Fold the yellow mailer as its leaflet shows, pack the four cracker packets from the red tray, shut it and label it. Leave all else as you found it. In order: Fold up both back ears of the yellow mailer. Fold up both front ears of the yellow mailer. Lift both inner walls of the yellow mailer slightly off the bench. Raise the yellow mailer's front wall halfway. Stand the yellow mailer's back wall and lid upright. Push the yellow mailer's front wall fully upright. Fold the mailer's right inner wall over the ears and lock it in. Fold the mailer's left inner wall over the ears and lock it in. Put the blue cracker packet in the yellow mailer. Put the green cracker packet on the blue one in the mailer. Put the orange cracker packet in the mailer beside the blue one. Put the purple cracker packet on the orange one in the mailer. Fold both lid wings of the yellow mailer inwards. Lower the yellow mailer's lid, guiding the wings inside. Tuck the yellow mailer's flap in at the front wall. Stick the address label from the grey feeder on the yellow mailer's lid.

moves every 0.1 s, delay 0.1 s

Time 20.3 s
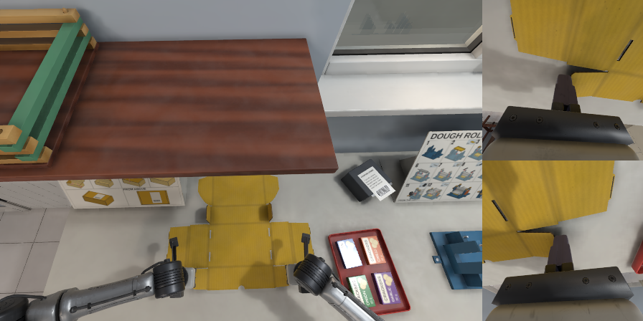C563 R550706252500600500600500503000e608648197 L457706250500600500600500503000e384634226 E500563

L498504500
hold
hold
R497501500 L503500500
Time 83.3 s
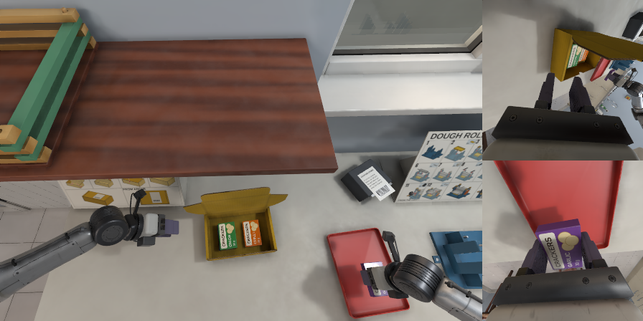C563 R600686253500600500600500509056e650600198 L453673283564577508576436510028e366612227 E500563

R440494553500499500500
R441495558500498500500
R441497556
R440497547500499500500
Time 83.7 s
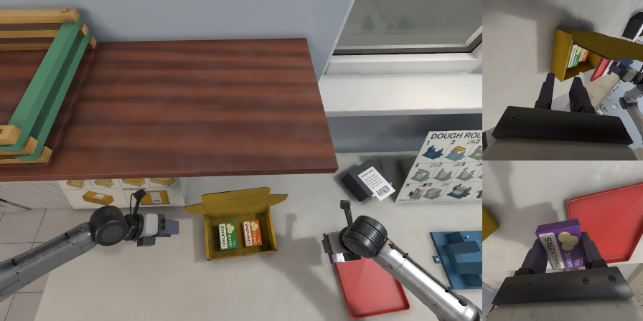C563 R574683276500600500599500512056e631630211 L453672283564577508576436510028e366612227 E500563

R438498536500499500500
R434499519
R430500505
R427502496
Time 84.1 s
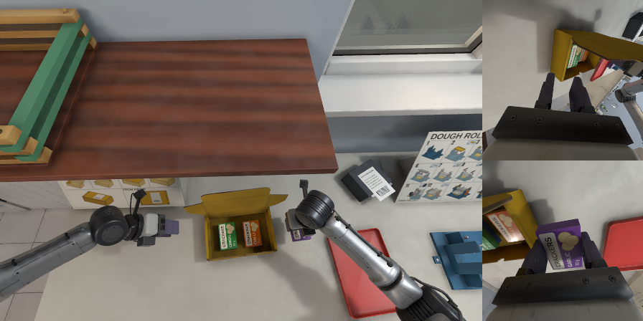C563 R546683288500600500599500513056e607645231 L453672283564577508576436510028e366612227 E500563

R428503493
R439509493
R455515495
R477512497
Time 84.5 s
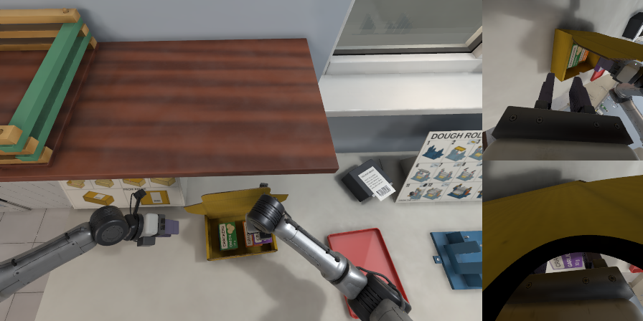C563 R517686286500600500599500513056e583652237 L453672283564577508576436510028e366612227 E500563

hold
hold
hold
R500522500
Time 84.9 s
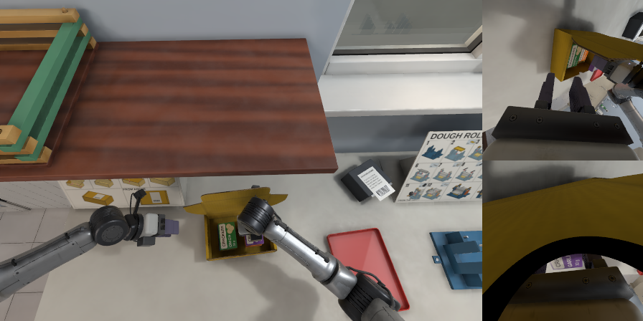C563 R513688285500600500599500512056e578653238 L453672283564577508576436510028e366612227 E500563

R500541501
R500536499
R500521500500500500516
R500509501
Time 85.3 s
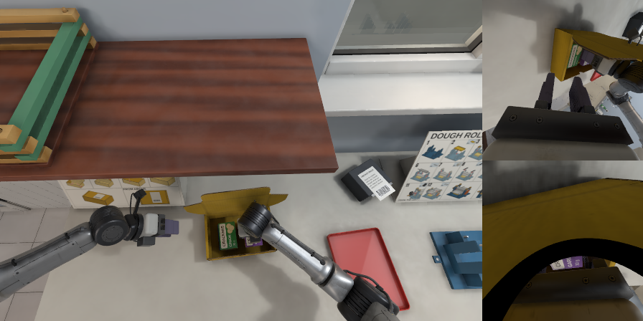C563 R513701285500600500599500513056e577654235 L453672283564577508576436510028e366612227 E500563

hold
hold
hold
hold
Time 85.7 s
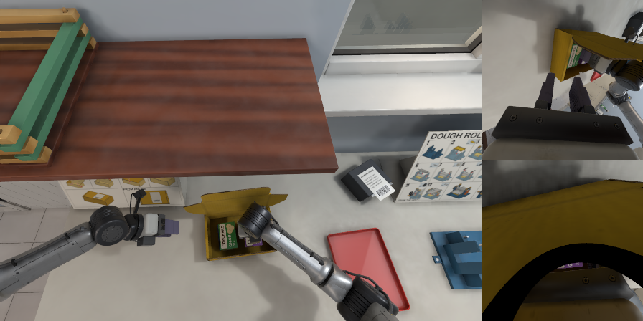C563 R513702286500600500599500512069e577654235 L453672283564577508576436510028e366612227 E500563

hold
hold
R503479499 L500500500500500500472
R508459500500500501460 L499500500
R525454502500500506460e529492501
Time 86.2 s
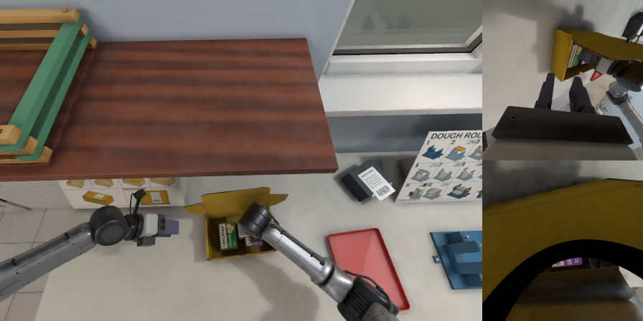C563 R514699285500600499599500512072e578654235 L453672283564577508576436510028e366612227 E500563

R543459504499500512460 L500500502
R557467507497499521500 L503500503
R562474511496499529460 L503499505
R558479515495500532460 L502499508
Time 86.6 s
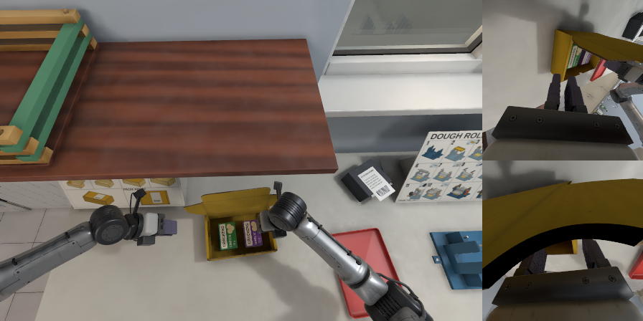C563 R530681287481598498597519513057e596650232 L453673283564577508576436510007e366612227 E500563

R549481519496500531460 L502499511
R529485524498500524461 L502498516
R508489527499500516500 L502497520
R488493535499500508500 L503497524
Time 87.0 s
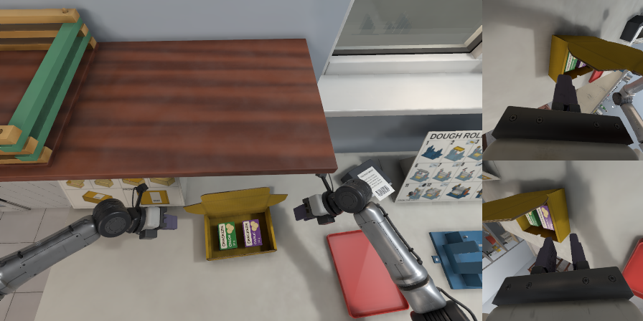C563 R550673295442581492580559511021e612644226 L454672288564577508576436510000e368614230 E500563

R480496538 L503497526
R485497526 L503497517
R495499509 L501499505
L501501498
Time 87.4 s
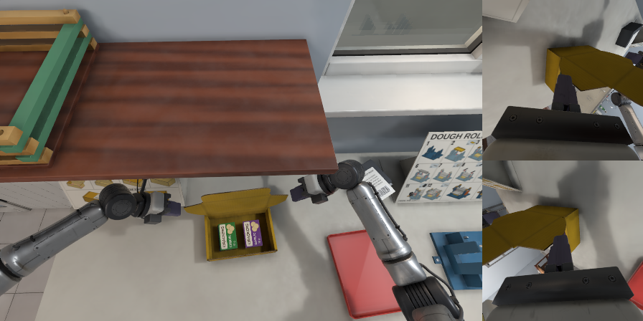C563 R545671309436576491576564510000e605644237 L455671298564577508576436510000e372616235 E500563

hold
hold
hold
hold
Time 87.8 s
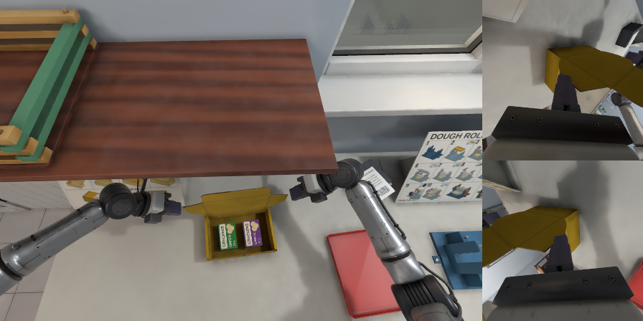C563 R544671309436577492576564510000e605644238 L456671298564577508576436510000e372616236 E500563

L500499500
hold
hold
hold
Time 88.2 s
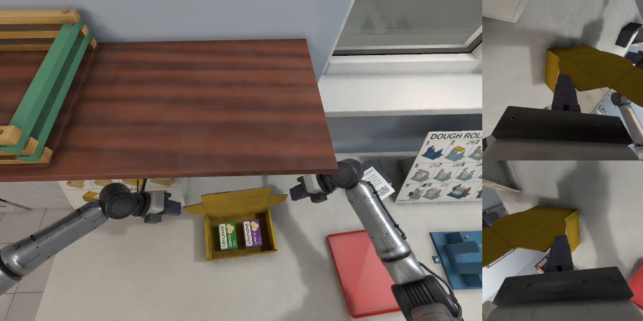C563 R545671309436577492576564510000e605644238 L456671298564577508576436510000e372616236 E500563

R494500499 L506501502
R488500499 L512501503
R490500498 L511500501
R495500496 L506500497e500499503
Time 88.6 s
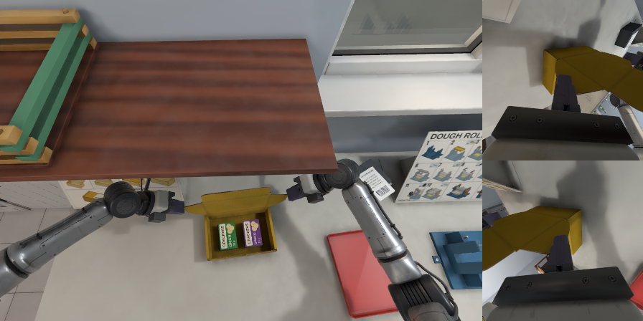C563 R542671309437577492576564510000e604645238 L459671298564577508576436510000e373618237 E500563

R497501492 L506500492
R496501488 L506501489
R496502484 L507502485
R495503481 L509502482
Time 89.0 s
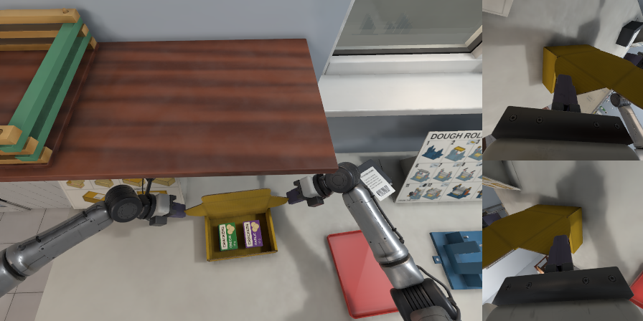C563 R542671305437577492576564510000e605645236 L460671295563577509576436510000e372617237 E500563

R492504479 L512503481
R489504478e497507483 L515504482
R486505480 L518504484
R484504483 L519503487
